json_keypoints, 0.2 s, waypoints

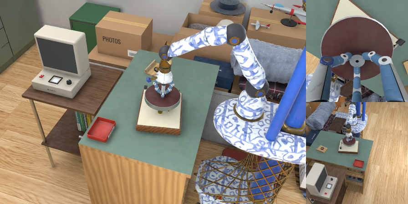R 518 80 1016, 1 0 -100, 24 -97 0, 29, tips 0 -23 146, 20 11 146, -19 11 146. Base. Camera 227 1250 2070, 21 -70 -68, -95 -31 3
{"arm": {"points": [516.8, 79.6, 1136.3, 512.0, 103.5, 1016.3, 523.8, 55.9, 1016.3], "thumb": [0.0, -22.9, 145.8], "index": [19.5, 11.1, 145.9], "middle": [-19.4, 11.2, 145.6]}, "base": [0.0, 0.0, 0.000]}

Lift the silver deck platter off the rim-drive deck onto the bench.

{"arm": {"points": [515.3, 23.4, 1139.4, 512.1, 40.1, 1019.4, 520.3, 6.9, 1019.5], "thumb": [0.0, 8.9, 127.0], "index": [-17.7, -10.8, 116.0], "middle": [18.2, -10.5, 115.8]}, "base": [0.1, -0.1, 0.000]}
